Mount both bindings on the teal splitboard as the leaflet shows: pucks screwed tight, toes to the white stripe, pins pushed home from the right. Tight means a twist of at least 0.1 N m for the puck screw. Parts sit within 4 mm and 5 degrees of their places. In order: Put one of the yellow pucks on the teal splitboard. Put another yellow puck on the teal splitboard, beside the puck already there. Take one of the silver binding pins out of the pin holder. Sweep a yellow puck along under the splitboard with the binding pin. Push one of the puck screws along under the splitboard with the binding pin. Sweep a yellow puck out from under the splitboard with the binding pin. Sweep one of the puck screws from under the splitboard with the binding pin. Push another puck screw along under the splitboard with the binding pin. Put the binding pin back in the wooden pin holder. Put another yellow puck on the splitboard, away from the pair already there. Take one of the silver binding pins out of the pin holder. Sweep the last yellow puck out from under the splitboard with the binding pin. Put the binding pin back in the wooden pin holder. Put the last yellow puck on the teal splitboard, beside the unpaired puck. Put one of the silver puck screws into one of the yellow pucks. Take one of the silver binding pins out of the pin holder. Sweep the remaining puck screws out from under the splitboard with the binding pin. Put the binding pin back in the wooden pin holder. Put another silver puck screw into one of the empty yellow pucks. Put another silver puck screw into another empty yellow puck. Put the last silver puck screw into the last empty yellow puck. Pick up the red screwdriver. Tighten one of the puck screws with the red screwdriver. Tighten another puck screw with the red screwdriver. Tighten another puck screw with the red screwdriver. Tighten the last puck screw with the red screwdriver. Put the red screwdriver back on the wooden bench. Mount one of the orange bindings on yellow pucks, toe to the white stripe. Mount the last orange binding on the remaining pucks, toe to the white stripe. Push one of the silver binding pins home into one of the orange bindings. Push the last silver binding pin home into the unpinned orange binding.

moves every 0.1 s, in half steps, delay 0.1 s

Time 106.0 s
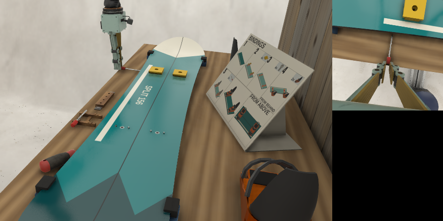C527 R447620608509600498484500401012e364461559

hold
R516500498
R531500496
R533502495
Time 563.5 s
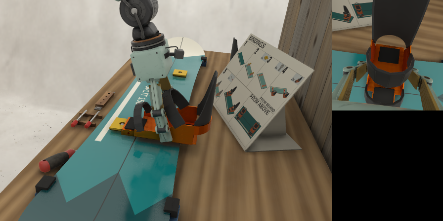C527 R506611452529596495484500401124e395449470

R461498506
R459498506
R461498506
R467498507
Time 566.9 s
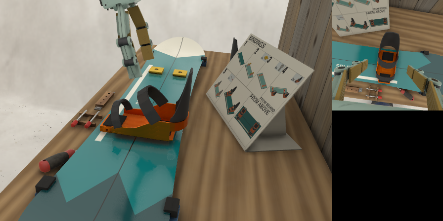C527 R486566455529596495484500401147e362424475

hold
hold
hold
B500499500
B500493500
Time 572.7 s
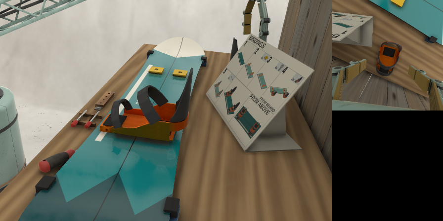C527 R600576591512599501485501599156e483501540

R508548499
R505524497
R502508498
hold
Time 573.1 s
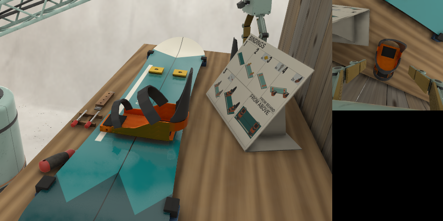C527 R601587591513599502485500599156e483502540

hold
hold
hold
hold
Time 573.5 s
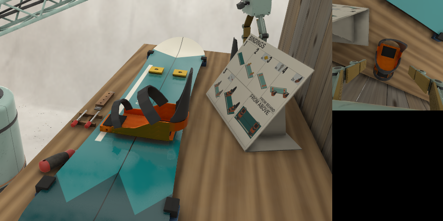C527 R601588591514599502485500599156e483501540

hold
hold
R498502500
hold
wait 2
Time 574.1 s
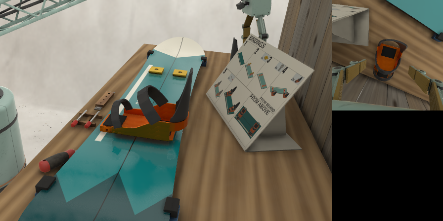C527 R601588591514599502485500599156e483501540

R511524498500510502500
R523552496500520502491
R525582498500518502500
R516586499500512502500
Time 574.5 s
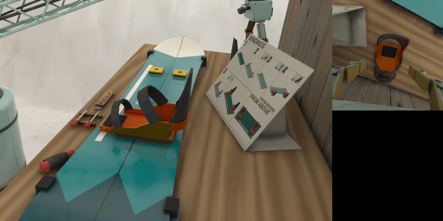C527 R604595590513599501494500600155e485507540

R512586500
R508582499
R504564501
R502548500
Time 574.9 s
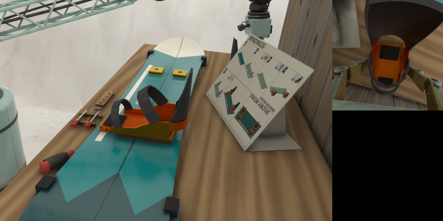C527 R606613590511599500498500600147e489520541

R504532501
R502518500502500498500
hold
R500500500
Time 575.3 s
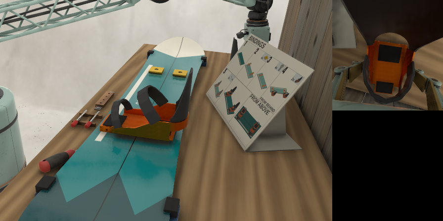C527 R607619590512599501498500600147e490521541

hold
hold
R500500500500500500460
R500500500500500500460
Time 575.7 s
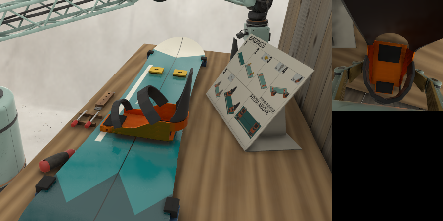C527 R607619590512599501498499600147e490520541

R500500500500500500460
R500500500500500500460
R500500500500500500460
R500500500500500500490
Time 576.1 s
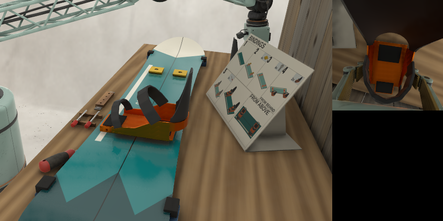C527 R607619590512599501498499600123e490520541

R500500500500500500490
R500500500500500500490
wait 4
R496472501
R489444502500502500500
R481418507500508500500
R475418514502516500500
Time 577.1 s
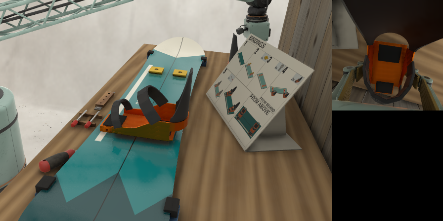C527 R605612591513599501499499600123e488517541

R466440523502530502500
R461462530504542501500
R460480532506548501500
R459476530506546501500
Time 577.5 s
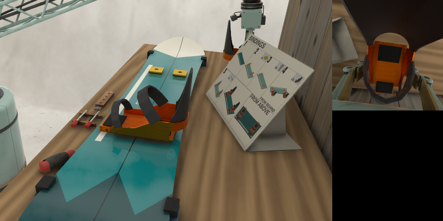C527 R598602596513599500524497597123e483505543

R461476526508546501500
R462480522506548503500
R464482520508548503500
R465482519506548501500
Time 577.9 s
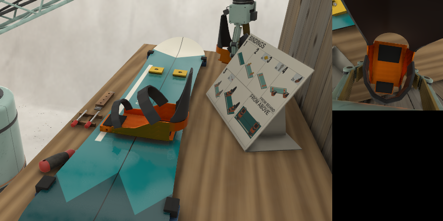C527 R590599601513599500558493581123e477496546

R467482515506548501500
R468484511506546501500
R468484507508546501500
R468484507508548501500
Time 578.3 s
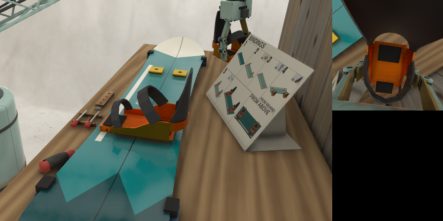C527 R582596605513599500585489551123e471487547

R469484503506548501500
R471488501506548501500
R472488497506548501500
R475488494506548501500
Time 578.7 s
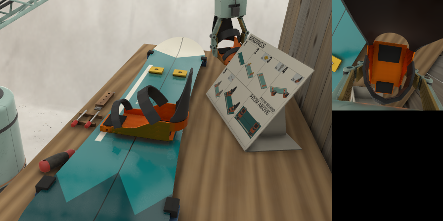C527 R577594605513599500597487520123e467482547

R475490492506548501500
R475488490506548501500
R476490488506548501500
R478492484506546501500
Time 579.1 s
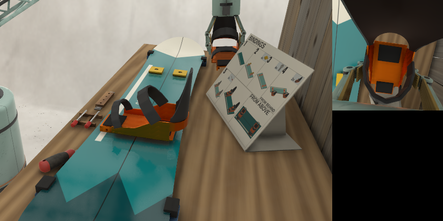C527 R572593603514599500598487482123e464475546

R479492482506546501500
R481494481506548501500
R479494478506548503500
R482494477506548503500
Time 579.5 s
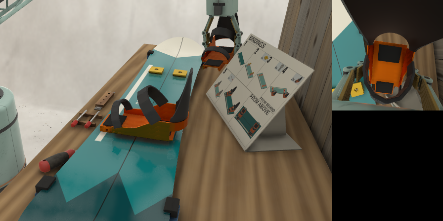C527 R567593600513599500585489448123e460470543

R482496473506548501500
R482496471504548501500
R483494469504548501500
R485498469504548501500
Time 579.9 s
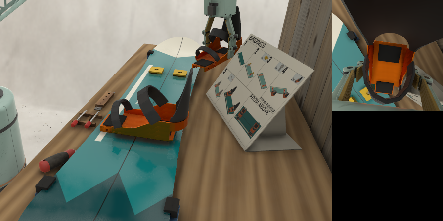C527 R564592594513599500560492420123e458465540

R485500465504548501500
R486498463504548501500
R488498462504548501500
R488502460504548501500
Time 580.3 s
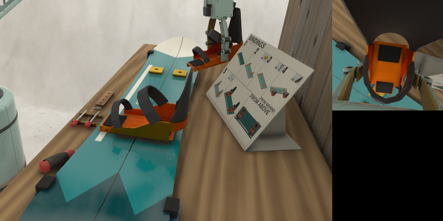C527 R561593586513599499527495404123e456460536

R489500458504548501500
R491502458504546501500
R500512465504536503500
R510524473502524502500
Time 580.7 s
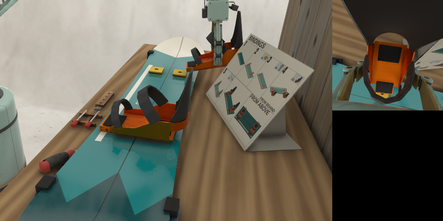C527 R559595577512599499489500401123e455457531

R513522484500512502500
R509512493
R504500501
hold
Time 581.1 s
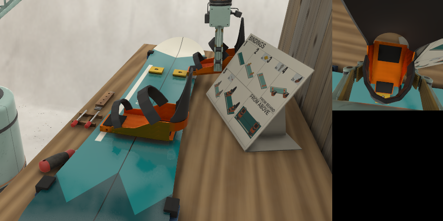C527 R561599575511599498483500401123e458460530

hold
hold
hold
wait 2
R500504498500502500500
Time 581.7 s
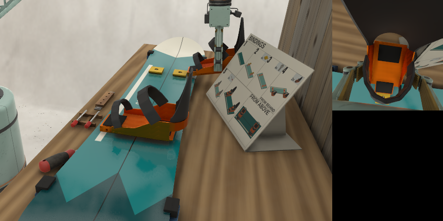C527 R561599575511599498484500401123e458460531

R501512496
R500516498
R498512500
R496508499501500504500
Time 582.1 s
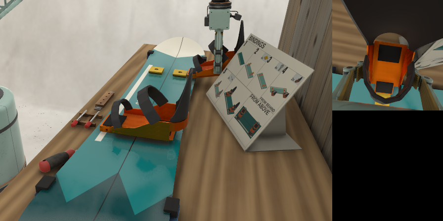C527 R561603574511599498483500402123e459461531

R496510499503500509500
R496512501502500511500
R494512501502500512500
R494512501502500511500
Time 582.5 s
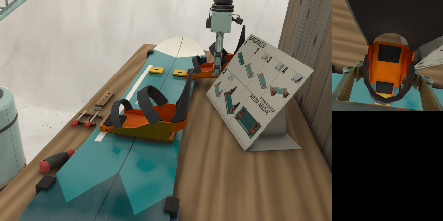C527 R560605575504600499483499401123e462464531

R492512501502500511500
R492508501503500509500
R489506502503500507500
R490504500501500506500
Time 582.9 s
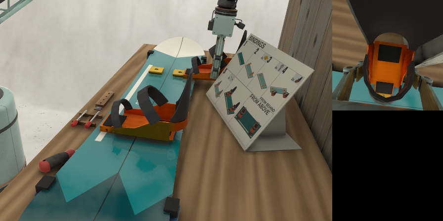C527 R559608575496600500483500401123e466469531

R488504502
hold
R487500504
hold
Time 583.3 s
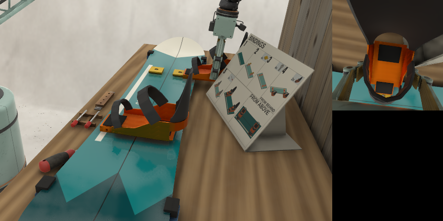C527 R559609574494600501482500402123e468471530

R487500504500498502500
R489500504
R495500503
R502500502499498504500
R504500501501498506500
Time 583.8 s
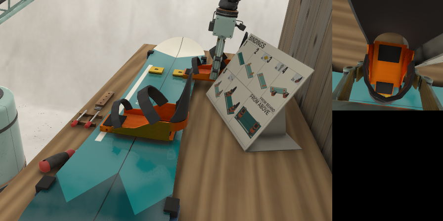C527 R559609574494600501482500402123e468471531

R506498501501500504500
R506496499
R502496500502502502500
hold
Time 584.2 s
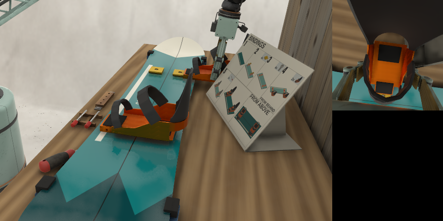C527 R559610575491600501483499401123e470474531

hold
hold
R500494500499500496500
R498492500497500491500
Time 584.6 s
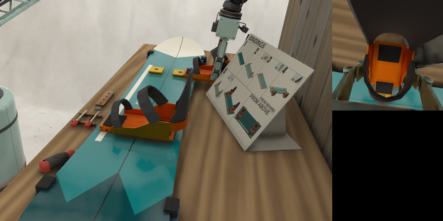C527 R560610575490599502483500401123e471475531

hold
hold
R496498499
R494498501
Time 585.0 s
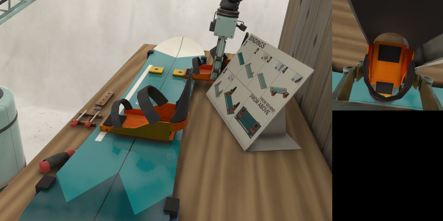C527 R559609575493600501483499401123e469472531

R489496502
R489496502
R490496500
R492494501500500498500
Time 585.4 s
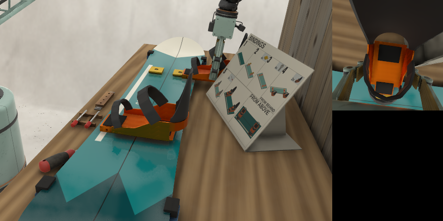C527 R558610575493600501483499401123e468471531

hold
hold
hold
R489498502
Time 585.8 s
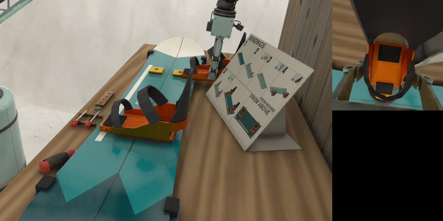C527 R557609575494600501483500401123e466469531

R479496503
R465496504
R456496507
R450498508
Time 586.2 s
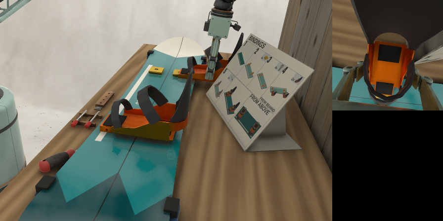C527 R553610576494600501483500401123e464467531

R448498508
R450500508500500500500
R454498509
R458500507
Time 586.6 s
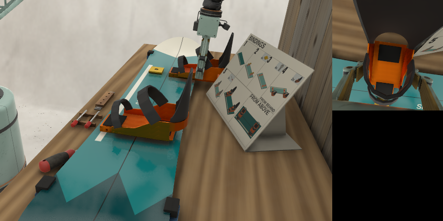C527 R542610578495600501483500402124e458461532

R465500506
R471500505
R475500504
R479498505498500500500
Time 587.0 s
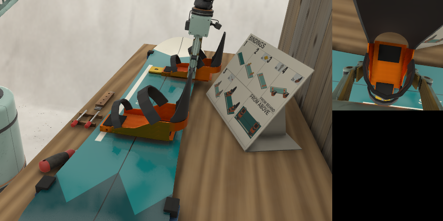C527 R535610579496600501483500402124e454457533

R481498505
R479498503
R477498504
R471498505
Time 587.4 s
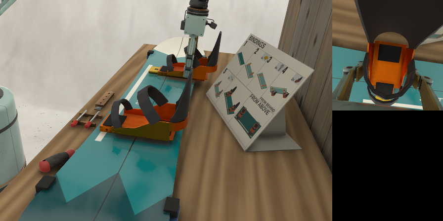C527 R530611580496600501483500402124e451454534

R466498507
R460498508500500502500
R458496507
R463496506
